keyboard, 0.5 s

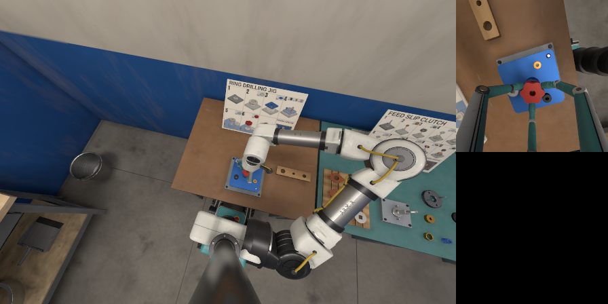R 97 840 218, 0 100 0, -87 0 -49, 43, tips 0 -27 199, 25 14 198, -24 14 199. Base. Camera 955, 0 93 36, 100 0 0

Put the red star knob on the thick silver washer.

> a1 r1 s1 e11 z5 thumb 0 -18 4 index 25 12 8 middle -25 15 8
